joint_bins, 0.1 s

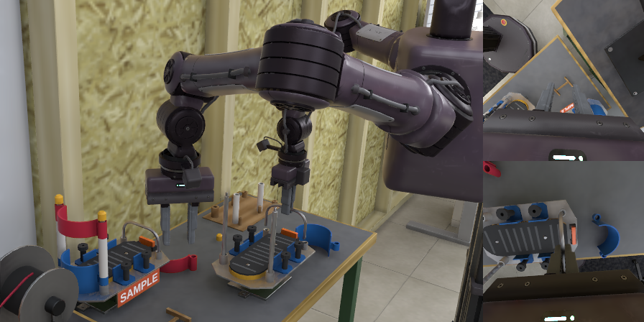R joints 100 46 -123 124 -64 -8 0, 366 -164 155, 0 0 -100, -28 -96 0, 5. L joints 126 54 -130 109 -74 15 -99, 465 298 278, 0 -1 -100, 87 50 0, 32. Torso joints 778. Base. Camera 114 1161 760, 26 -90 -34, -96 -29 5

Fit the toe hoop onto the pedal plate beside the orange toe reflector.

128 129 128 128 128 128 127 1 128 128 128 128 128 128 128 74 128 128 128 128
